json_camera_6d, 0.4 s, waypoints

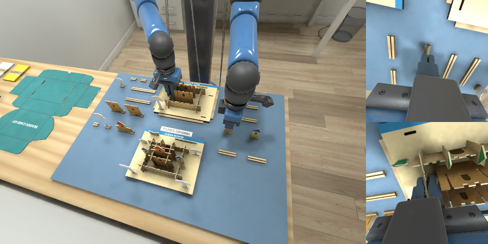R -48 -124 720, 10 52 85, 96 18 -22, 12. L 164 9 599, 9 52 85, 27 -83 48, 2. Base. Camera 1421, -9 -52 -85
{"right": {"position": [-0.048, -0.124, 0.720], "rotation": [0.270, -0.834, 0.482, 0.958, 0.183, -0.220], "gripper": 0.012}, "left": {"position": [0.164, 0.009, 0.599], "rotation": [-0.959, -0.183, 0.218, 0.269, -0.832, 0.484], "gripper": 0.002}, "base": [0.000, 0.000, 0.000]}

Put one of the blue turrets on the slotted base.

{"right": {"position": [-0.065, -0.145, 0.682], "rotation": [0.362, -0.811, 0.459, 0.927, 0.264, -0.266], "gripper": 0.015}, "left": {"position": [0.144, -0.041, 0.568], "rotation": [-0.959, -0.181, 0.217, 0.267, -0.834, 0.482], "gripper": 0.000}, "base": [0.001, 0.000, 0.000]}
